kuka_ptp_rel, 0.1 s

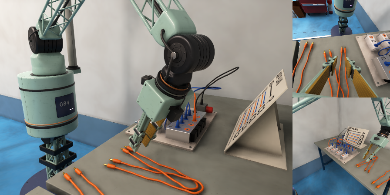R joints 17 59 78 1 74 0, 761 -218 879, -48 17 -86, 31 95 1, 36. Torso joints 155. Base. Camera 1077 -735 1208, -48 83 -29, 87 50 0

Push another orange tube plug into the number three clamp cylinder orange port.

PTP_REL {A1 -0.03, A2 0.09, A3 -0.01, A4 0.01, A5 -0.06, A6 0.02}
